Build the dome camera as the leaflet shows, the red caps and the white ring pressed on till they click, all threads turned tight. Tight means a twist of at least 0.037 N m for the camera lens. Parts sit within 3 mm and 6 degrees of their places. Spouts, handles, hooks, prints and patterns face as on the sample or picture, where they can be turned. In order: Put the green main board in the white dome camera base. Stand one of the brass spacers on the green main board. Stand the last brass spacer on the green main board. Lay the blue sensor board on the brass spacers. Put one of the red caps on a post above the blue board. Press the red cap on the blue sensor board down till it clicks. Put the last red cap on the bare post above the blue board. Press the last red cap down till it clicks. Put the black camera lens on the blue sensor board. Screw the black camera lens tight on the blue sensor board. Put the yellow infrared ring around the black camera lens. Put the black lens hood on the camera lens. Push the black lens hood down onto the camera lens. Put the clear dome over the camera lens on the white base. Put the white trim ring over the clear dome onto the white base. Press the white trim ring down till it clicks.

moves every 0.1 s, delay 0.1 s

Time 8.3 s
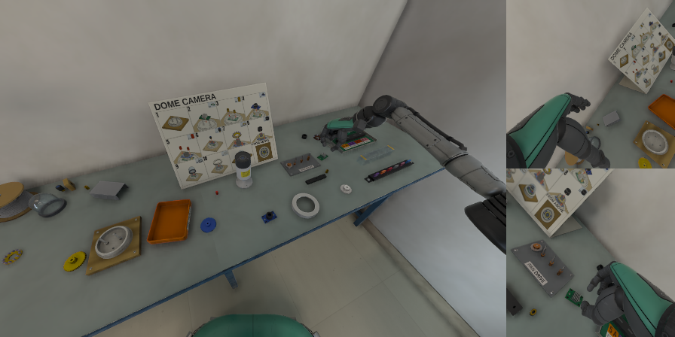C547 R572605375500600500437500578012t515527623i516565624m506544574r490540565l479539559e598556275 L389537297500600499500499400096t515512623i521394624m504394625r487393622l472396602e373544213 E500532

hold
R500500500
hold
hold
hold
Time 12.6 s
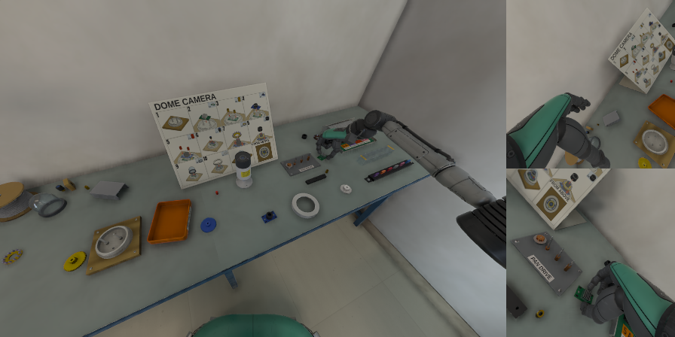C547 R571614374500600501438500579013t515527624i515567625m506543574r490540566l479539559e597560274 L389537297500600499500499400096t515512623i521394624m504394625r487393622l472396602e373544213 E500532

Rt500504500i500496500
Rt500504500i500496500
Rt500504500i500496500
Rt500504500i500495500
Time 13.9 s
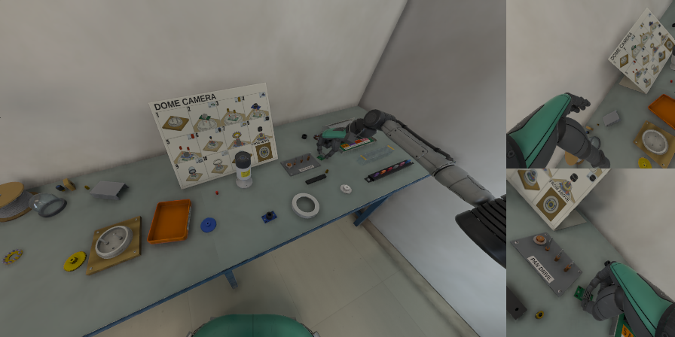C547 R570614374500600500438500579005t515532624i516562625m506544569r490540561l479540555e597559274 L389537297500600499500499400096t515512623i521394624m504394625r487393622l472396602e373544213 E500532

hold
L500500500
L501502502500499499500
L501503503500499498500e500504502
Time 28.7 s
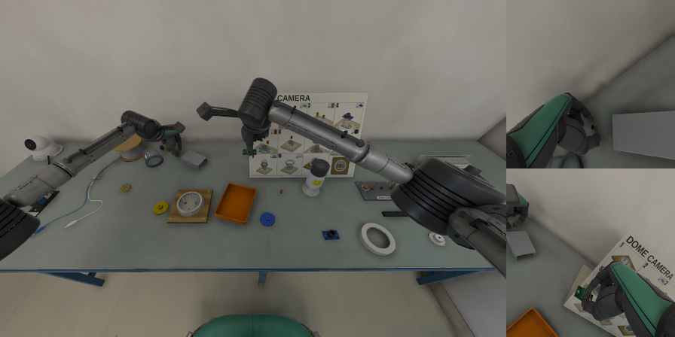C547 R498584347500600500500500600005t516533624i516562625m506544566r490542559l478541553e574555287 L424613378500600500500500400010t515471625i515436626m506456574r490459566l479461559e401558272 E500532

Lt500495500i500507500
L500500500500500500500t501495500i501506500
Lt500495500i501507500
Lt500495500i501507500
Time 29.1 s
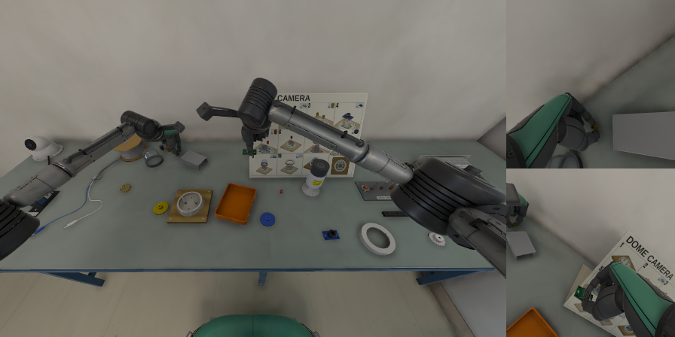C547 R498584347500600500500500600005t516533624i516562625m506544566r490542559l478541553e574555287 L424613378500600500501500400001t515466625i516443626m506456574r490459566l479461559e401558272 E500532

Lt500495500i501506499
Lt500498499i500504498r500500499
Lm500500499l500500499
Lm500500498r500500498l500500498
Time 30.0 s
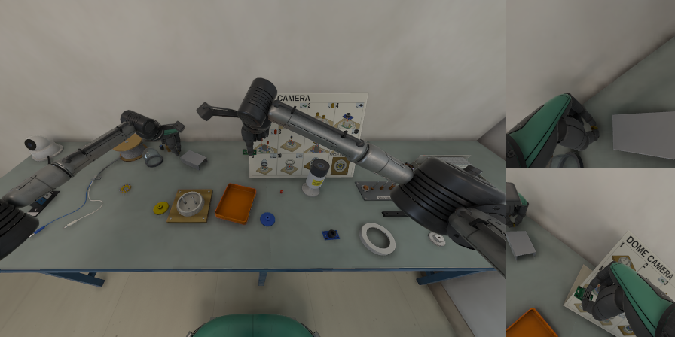C547 R498584347500600500500500600005t516533624i516562625m506544566r490542559l478541553e574555287 L424611377500600500501500400000t515466624i516445625m506456572r490460564l478461558e400557272 E500532

L508468498
L512461498
L515459498500501500500
L515462498
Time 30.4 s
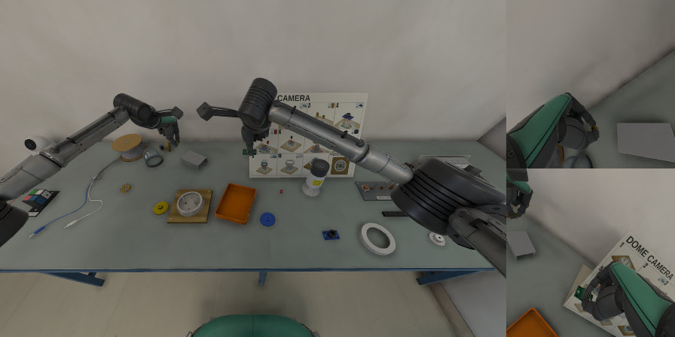C547 R498584347500600500500500600005t516533624i516562625m506544566r490542559l478541553e574555287 L428597377500600500501500400000t515466624i516445625m506456572r490460564l478461558e399552273 E500532

L513468498
L510475498
L506484498
L503492499e499494501
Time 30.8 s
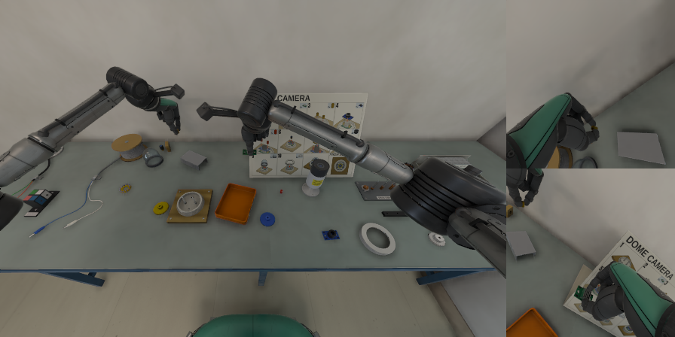C547 R498584347500600500500500600005t516533624i516562625m506544566r490542559l478541553e574555287 L433584376500600500500500400000t515466624i516445625m506456572r490460564l478461558e400549274 E500532

hold
hold
hold
hold
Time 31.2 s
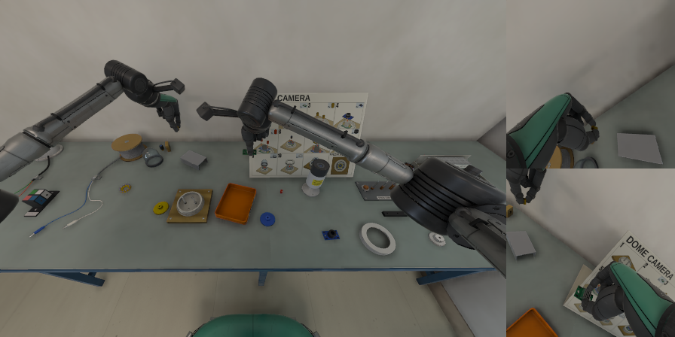C547 R498584347500600500500500600005t516533624i516562625m506544566r490542559l478541553e574555287 L433583376500600500500500400000t515466624i516445625m506456572r490460564l478461558e400548274 E500532

B495504500
B485512500
B475520500
B467526500
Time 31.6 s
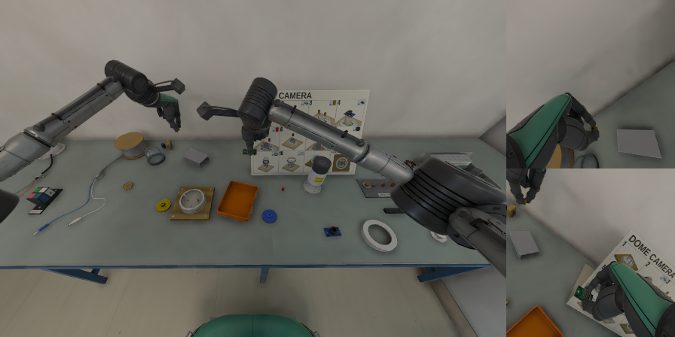C548 R498584346500600499500501600005t516533624i516562625m506544566r490542559l478541553e573555286 L433584376500600500500500400000t515466624i516445625m506456572r490460564l478461558e399548273 E500532

B463530500
B461532500
B462531500
B466527500
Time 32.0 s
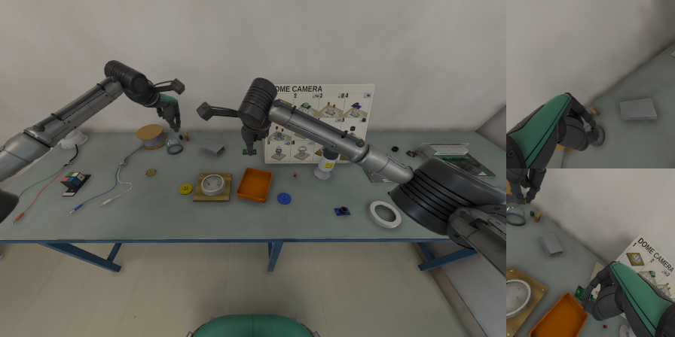C547 R498584347500600500500500600005t516533624i516562625m506544566r490542559l478541553e574555287 L433584376500600500500500400000t515466624i516445625m506456572r490460564l478461558e400548274 E500532

B473521500
B482514500
B492506500
hold
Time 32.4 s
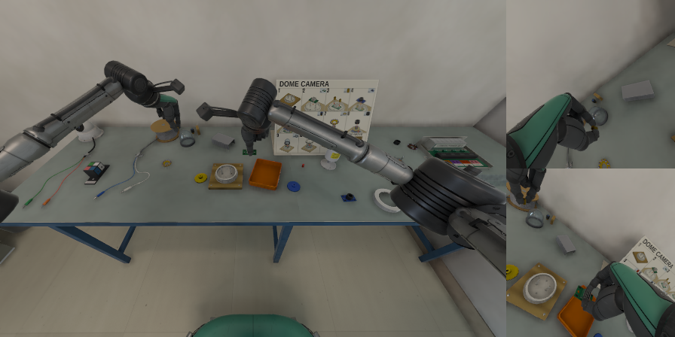C547 R498584347500600500500500600005t516533624i516562625m506544566r490542559l478541553e574556288 L433583376500600500500500400000t515466624i516445625m506456572r490460564l478461558e400548275 E500532

hold
hold
hold
hold
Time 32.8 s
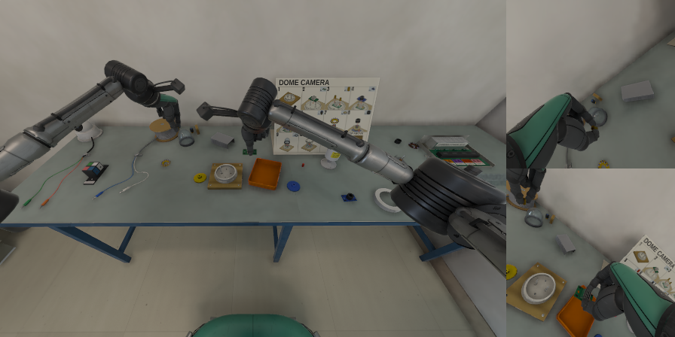C547 R498584347500600500500500600005t516533624i516562625m506544566r490542559l478541553e574555287 L433583376500600500500500400000t515466624i516445625m506456572r490460564l478461558e400548274 E500532

hold
hold
R493505500 L496500500
R484510499 L492500500
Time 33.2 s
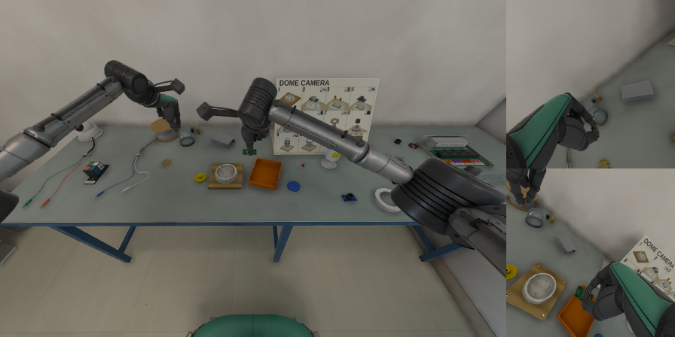C547 R497585347500600500500500600005t516533624i516562625m506544566r490542559l478541553e573556287 L432583376500600500500500400000t515466624i516445625m506456572r490460564l478461558e399548274 E500532

R473517499 L493500500
R466522500500499500500
R464524500
R467522500
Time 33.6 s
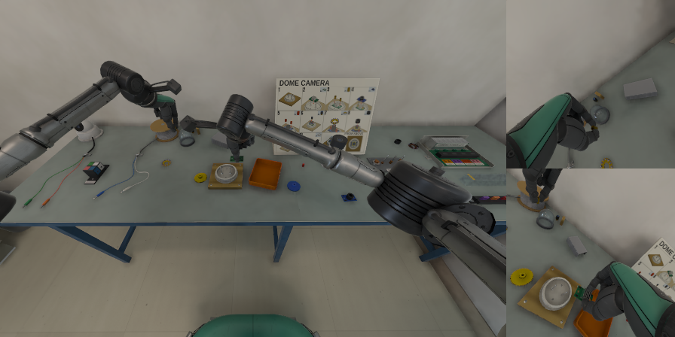C547 R484594346500600499499501600005t516533624i516562625m506544566r490542559l478541553e561559288 L431584376500600500500500400000t515466624i516445625m506456572r490460564l478461558e399548274 E500532

R474516499
R483510499
R492505500
hold
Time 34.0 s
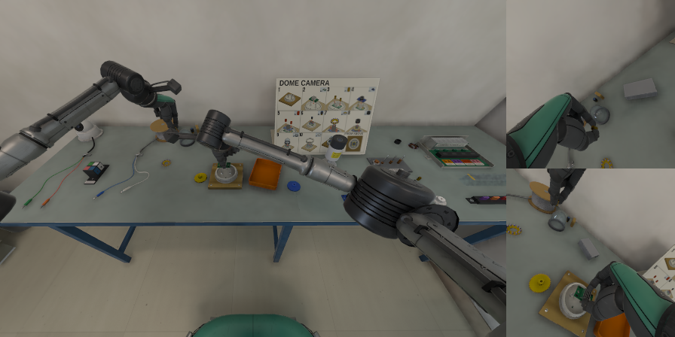C547 R476599346500600499499501600005t516533624i516562625m506544566r490542559l478541553e554560287 L431584376500600500500500400000t515466624i516445625m506456572r490460564l478461558e399548274 E500532

hold
hold
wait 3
R502502500502499500500
R504504501503499500500e507499500
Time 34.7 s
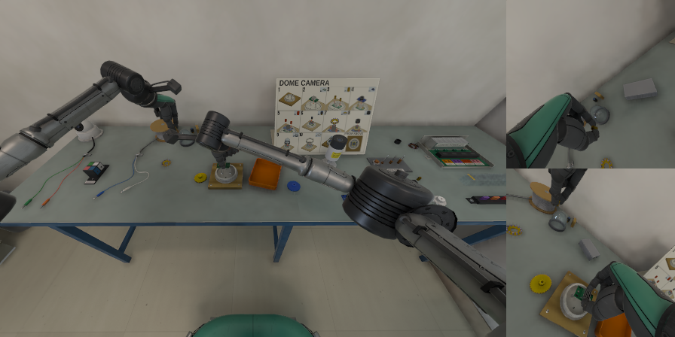C547 R476599347500600500499500600005t516533624i516562625m506544566r490542559l478541553e555561287 L431584376500600500500500400000t515466624i516445625m506456572r490460564l478461558e399548274 E500532

hold
hold
hold
hold
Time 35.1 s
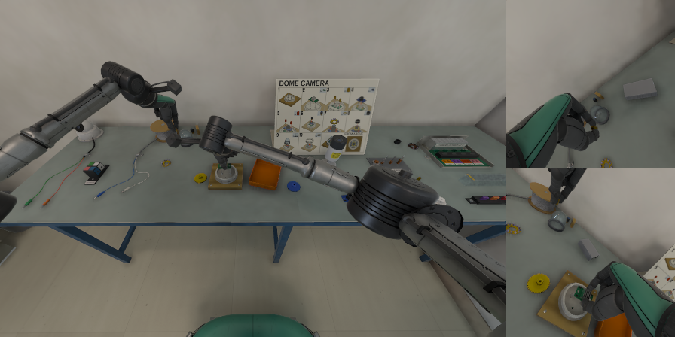C547 R477600347500600502498498600005t516533624i516562625m506544566r490542559l478541553e556560287 L431584376500600500500500400000t515466624i516445625m506456572r490460564l478461558e399548274 E500532

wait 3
R501500500
R501500500501500499500
R501500500
R500501500
hold
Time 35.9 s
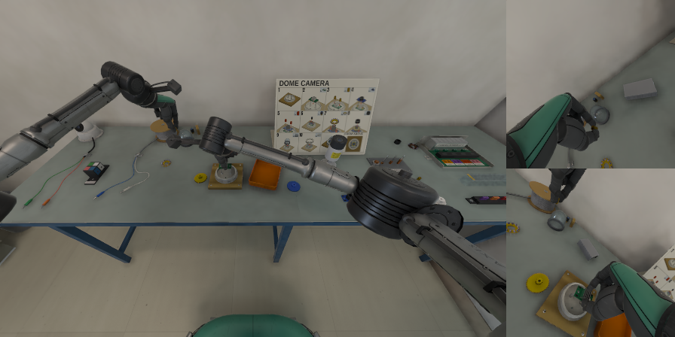C547 R477601347501600503498497600005t516533624i516562625m506544566r490542559l478541553e556560287 L431584376500600500500500400000t515466624i516445625m506456572r490460564l478461558e399548274 E500532

R500502500
R500502500
R500502500
R500502500
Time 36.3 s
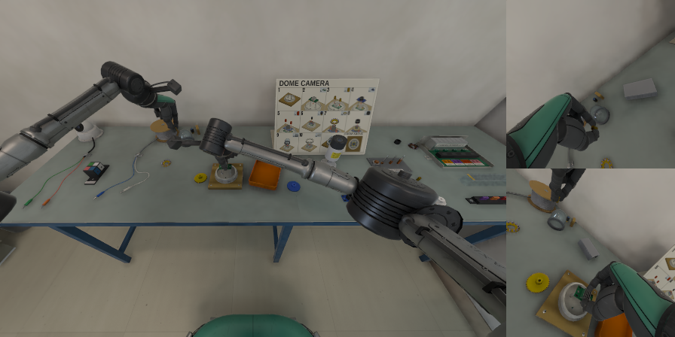C547 R477602347501600503498497600005t516533624i516562625m506544566r490542559l478541553e556561287 L431584376500600500500500400000t515466624i516445625m506456572r490460564l478461558e399548274 E500532

R500504499
R501505500
R501505500
R500505500
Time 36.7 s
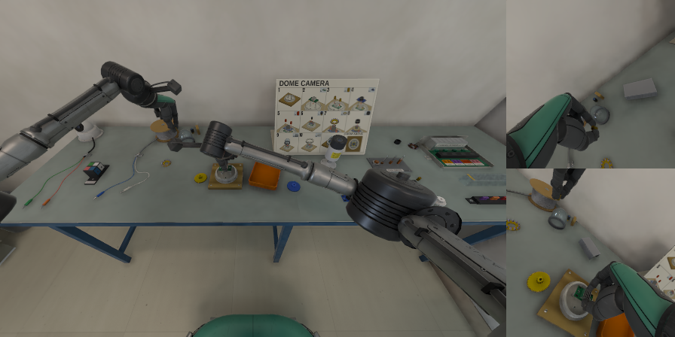C547 R477604347501600503498497600005t516532624i516562625m506544566r490542559l478541553e556562287 L431584376500600500500500400000t515466624i516445625m506456572r490460564l478461558e399548274 E500532

R500505500
R500505500
R500505500
R500505500
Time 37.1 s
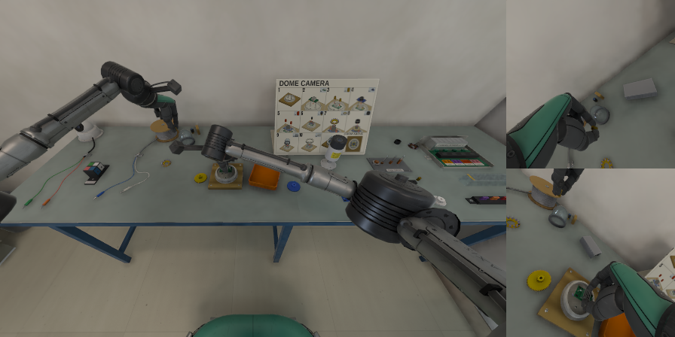C547 R477606347501600503498497600005t516532624i516562625m506544566r490542559l478541553e556563286 L431584376500600500500500400000t515466624i516445625m506456572r490460564l478461558e399548274 E500532

R500505500
R500505500
R500503500
R500502500
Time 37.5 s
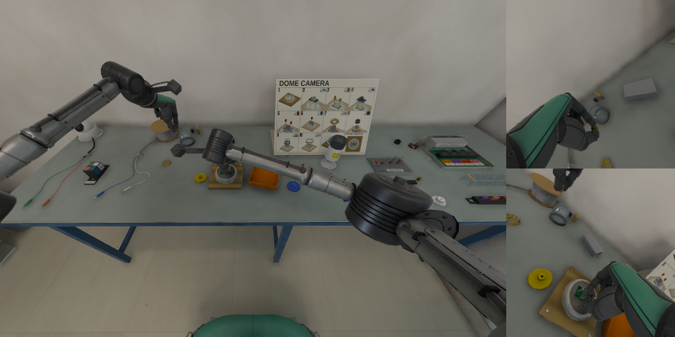C547 R477608347501600503498497600005t516532624i516562625m506544566r490542559l478541553e555563286 L431584376500600500500500400000t515466624i516445625m506456572r490460564l478461558e399548274 E500532

R500502500
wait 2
Rt500504499i500496499
R500499500t500501500i500499500
Rt500499500i500501500
R500498500t500499500i500501500
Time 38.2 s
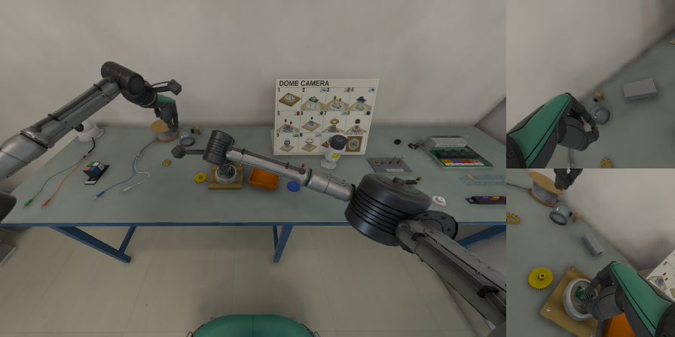C547 R477608347501600503498497600006t516532624i516562626m506544566r490542559l478541553e555563286 L431584376500600500500500400000t515466624i516445625m506456572r490460564l478461558e399548274 E500532

R500491499t500498500i500502500
R501483499t500498500i500503500
R502475500t500494500i500506500m500500501r500500501l500500501
R503469500t500494500m500501503r500500502l501498503
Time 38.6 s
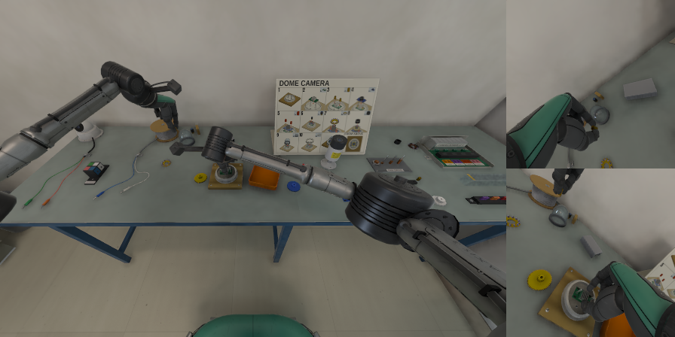C547 R477604347501600503498497600010t515529625i516565626m506544566r490542559l478541553e556561287 L431584376500600500500500400000t515466624i516445625m506456572r490460564l478461558e399548274 E500532

R513464499m500501504e512485506
R525462499m500501504r500500502l501499503e522485505 L501500499
R538469499499500500500i499501500m500500502r499500502l500500502e533490501 L508502494
R547478499m500500502l500500502e540495496 L517505488
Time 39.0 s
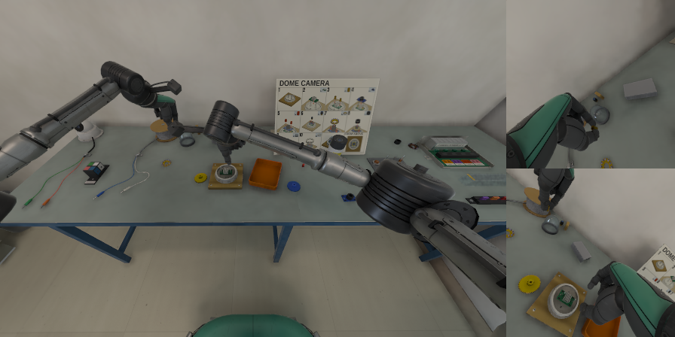C547 R485589347501600503498497600018t515524624i516569626m506545570r490542562l479539557e565556288 L431584376500600500500500400000t515466624i516445625m506456572r490460564l478461558e399549273 E500532

R552487499m500500502r500500502l500500502e543498491 L527509482
R553491499m500500502r500500502l500500502e544499487 L535511477500499500500
R553494499m500500502e543499484 L540514473
R553495499r500499501e541498481 L542514472
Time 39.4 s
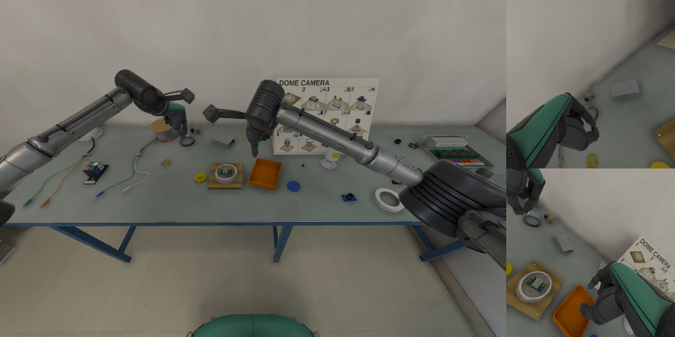C547 R507583347501600503498497600018t515524624i515570626m506544572r490542564l479539559e584555283 L444588367500600500501500400000t515466624i516445625m506456572r490460564l478461558e398552271 E500532

R553494499r500499501e540496479 L542514472
R553494498499501500500m500499501e538494477 L541514472
R553495499r500499501e536493475 L539515473499500500500
R553494499 L537512476
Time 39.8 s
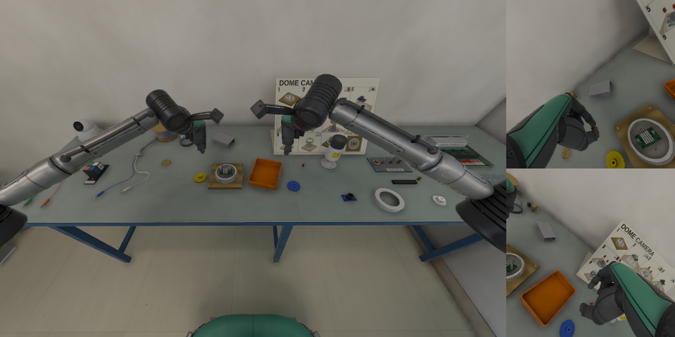C547 R530581346500600502499498600018t515524624i515570626m507544574r490541565l478539559e601553273 L462595355500600500501500400000t515466624i516445625m506456572r490460564l478461558e400556272 E500532

R554495499 L528510481
R553494499 L518506488
R553494499499500500500 L508503494
R553494499
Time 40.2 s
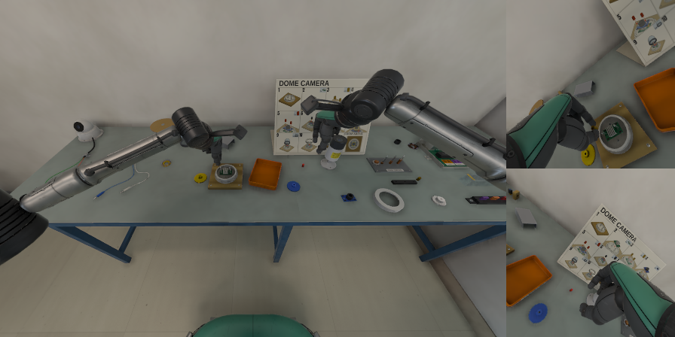C547 R553579346500600502499498600018t515524624i515570626m507543574r490540566l478539559e614550261 L472599348500600500501500400000t515466624i516445625m506456572r490460564l478461558e403559273 E500532

R553495499
R553494499
R553494499
R553494499
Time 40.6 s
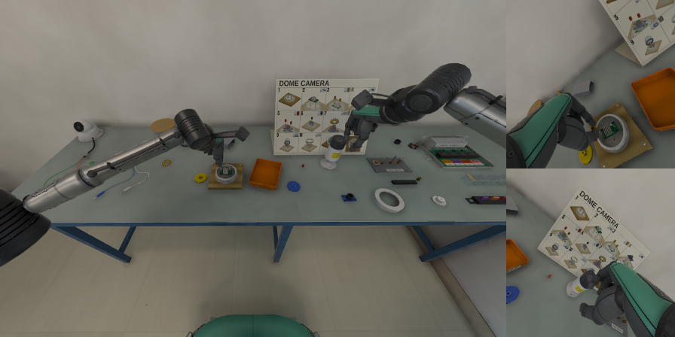C547 R576576346500600501499499600018t515524624i515570626m507543574r490540566l478539559e622545249 L472599348500600500501500400000t515466624i516445625m506456572r490460564l478461558e403559273 E500532

R553495498
R554494498499500500500
R554494499
R553495499
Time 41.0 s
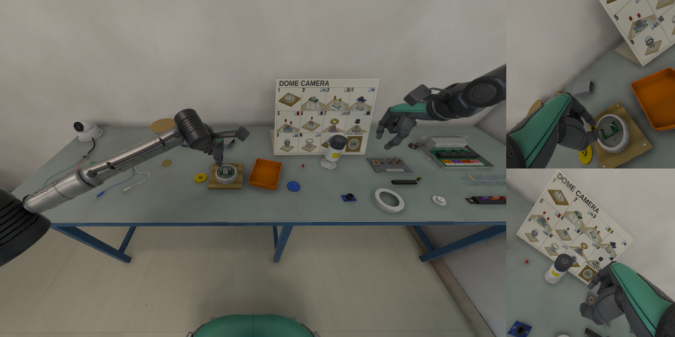C547 R599574346500600500499500600018t515524624i515570626m507543574r490540566l478539559e625540241 L472599348500600500501500400000t515466624i516445625m506456572r490460564l478461558e403559273 E500532

R553495499
R552496499e502493495
R551505499500501500500e502494496
R548515499e501499499
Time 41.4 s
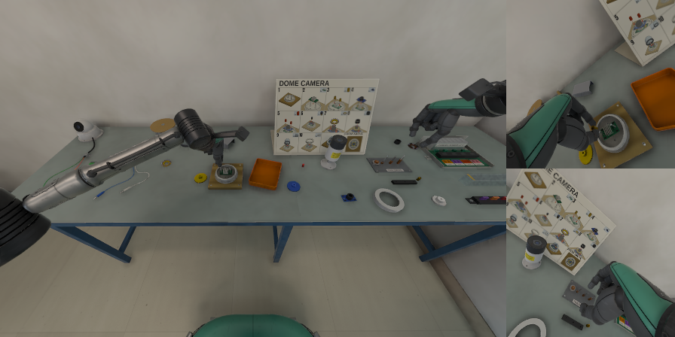C547 R622573346500600500499500600018t515524624i515570626m507543574r490540566l478539559e626537238 L472599348500600500501500400000t515466624i516445625m506456572r490460564l478461558e403559273 E500532

R539529499
R528540500
R518546499
R510545499
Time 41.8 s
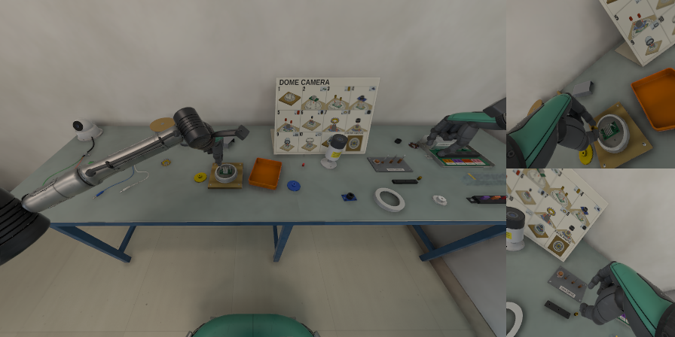C547 R637586345500600500500500600018t515524624i515570626m507543574r490540566l478539559e626539238 L472598348500600500501500400000t515466624i516445625m506456572r490460564l478461558e403559273 E500532

R504535500500500500500
R501522500
R500510500
hold
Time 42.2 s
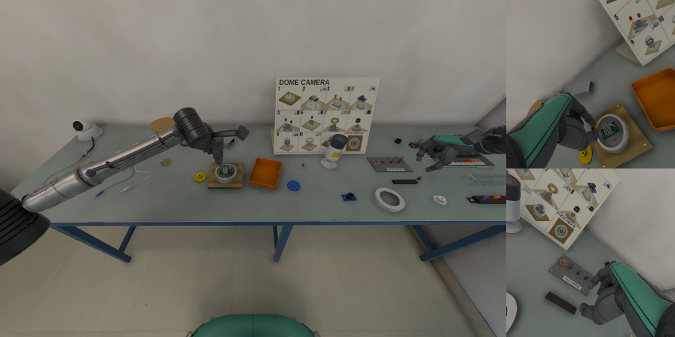C547 R639599345499600500499500600018t515524624i515570626m507543574r490540566l478539559e626542239 L472598348500600500501500400000t515466624i516445625m506456572r490460564l478461558e403559273 E500532

hold
hold
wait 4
L500500499499500500500
L500501499498500500500
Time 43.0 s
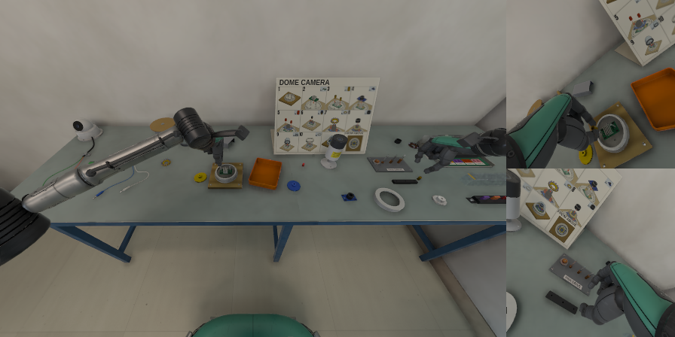C547 R639599345500600500499500600018t515524624i515570626m507543574r490540566l478539559e626542239 L472598348500600499501499400000t515466624i516445625m506456572r490460564l478461558e403559273 E500532

L500502499497500499500
L499503498497500499500
R499499499 L499503498498500500500
L499502499
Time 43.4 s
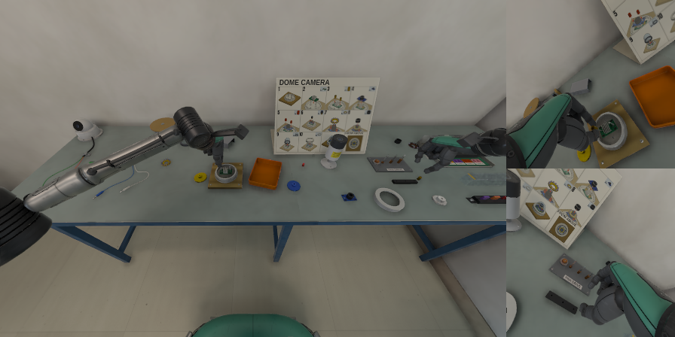C547 R639599345500600500499500600018t515524624i515570626m507543574r490540566l478539559e626542239 L472599347501600495501495400000t515466624i516445625m506456572r490460564l478461558e404559273 E500532

L500502500
L500502500
L500502500
L500502500
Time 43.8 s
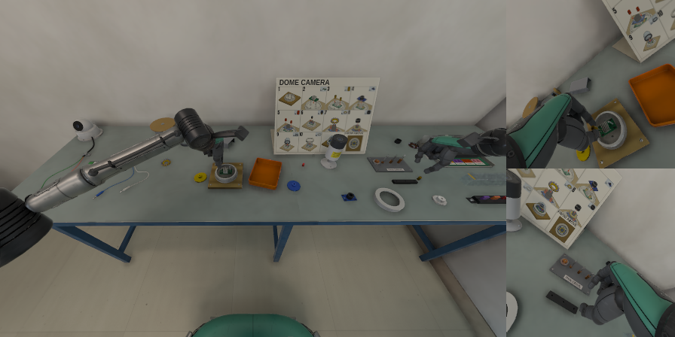C547 R639599345500600500499500600018t515524624i515570626m507543574r490540566l478539559e626542239 L472600347501600495501495400000t515466624i516445625m506456572r490460564l478461558e404559273 E500532

L500502500
L500503499
L500504499
L500505500
